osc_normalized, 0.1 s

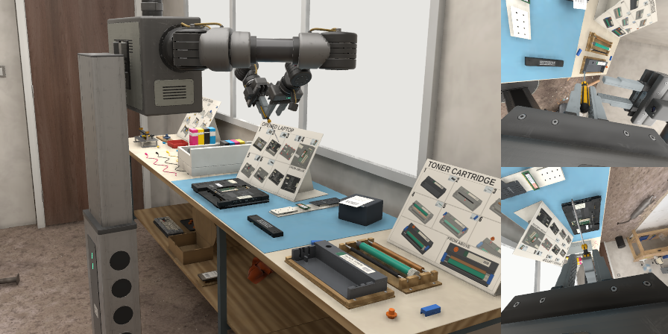R 461 -32 1198, 0 70 -71, -100 0 0, 30. L 460 19 1186, -1 -71 -71, -1 -71 71, 14. Base. Camera -498 -1609 1457, 47 85 -24, 88 -48 0

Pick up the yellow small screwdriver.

[0.002, -0.027, 0.029, 0.000, 0.000, 0.000, 0.46, 0.000, 0.000, 0.000, 0.000, 0.000, 0.000, 1.00, 0.000, 0.000, 0.000]
